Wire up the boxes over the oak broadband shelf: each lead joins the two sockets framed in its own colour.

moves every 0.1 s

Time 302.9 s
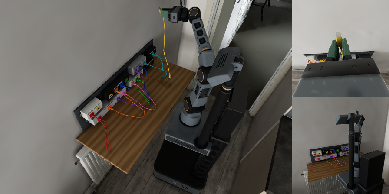C550 R524633527413512547548500588014e583671433

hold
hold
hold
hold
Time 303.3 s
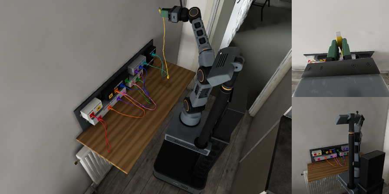C550 R524633527413512547548500588014e583671433

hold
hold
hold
R492497492500499500500
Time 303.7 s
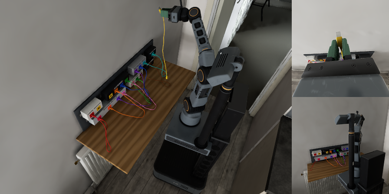C550 R524633527413512547548500588014e583671433

R482495483500498500500
R472494473500496500500
R467494467500495500500
R464495462500494500500
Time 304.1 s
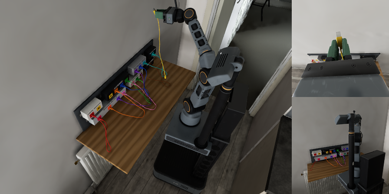C550 R514631518411512543543500590014e586672431

R463495459500494500500
R463496457500494500500
R465497456500494500500
R466498455499493500500
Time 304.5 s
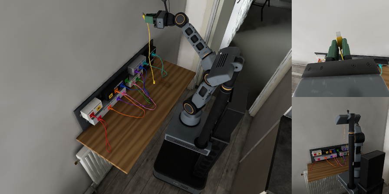C550 R498630500407512536536500593014e592672432

R468499454499493500500
R471500453500494500500
R473502450500494500500
R477505448500494500500
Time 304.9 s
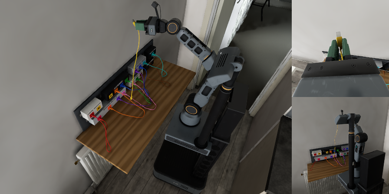C550 R486630480405512528528500596014e596672437

R480507448500494500500
R485509447500494500500
R488510446499494500500
R490512446499494500500
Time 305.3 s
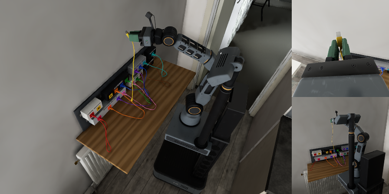C550 R479633458403512520520500598014e599673443

R492514446500494500500
R493516447500495500500
R494519448500495500500
R492526451499496496500
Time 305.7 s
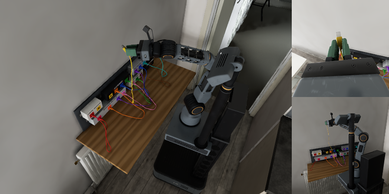C550 R476639436401512512512500599014e598673449

R490533456499498492500
R487542466498501489500
R485549476498503486500
R484553488498505484500
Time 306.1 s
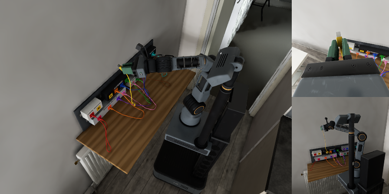C550 R471656421404527512513501599014e591671449

R484555497497507483500
R484556504496508483500
R484556508496508483500
R484555511496508483500
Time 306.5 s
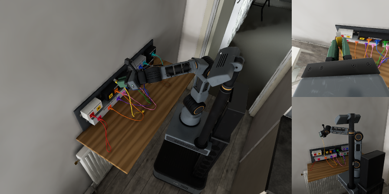C550 R464679421415549520523501597014e583671445

R485554511496508483500
R485554510495508484500
R485555510494508484500
R485555509494508484500
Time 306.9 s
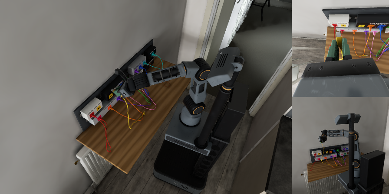C550 R459699425430567524533501594014e573671441

R485554510494508484500
R485553509493508485500
R485553509493508485500
R485554510493507486500
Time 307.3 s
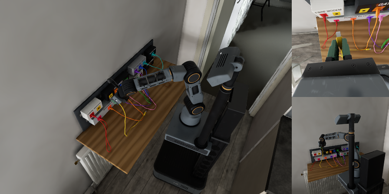C550 R452725430452584524546501589014e558674438

R484553510493507488500
R482551511496505493500
R480549511499503498500
R478543511500502500500
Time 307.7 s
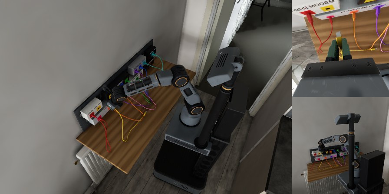C550 R445746434464591522553500585014e544680437

R476534510
R476519506
R480506502
R489499500
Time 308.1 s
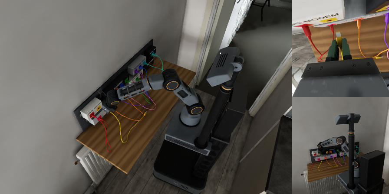C550 R435756437465591522554500584014e534686437

hold
hold
hold
hold
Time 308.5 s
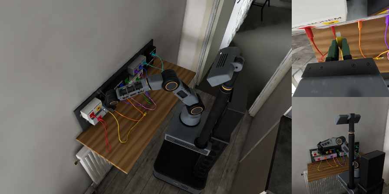C550 R434756437464591522553500585014e533687437

hold
hold
hold
R496501499
R492502498
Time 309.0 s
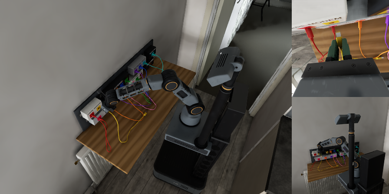C550 R434756437464591522553500585014e533687437

R490503498
R489502499
R491501500
R492501502
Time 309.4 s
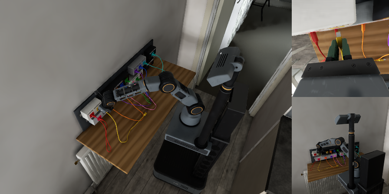C550 R430757436464591522553500585014e529690437

R494500503
R496500503
R497500502
R497500502
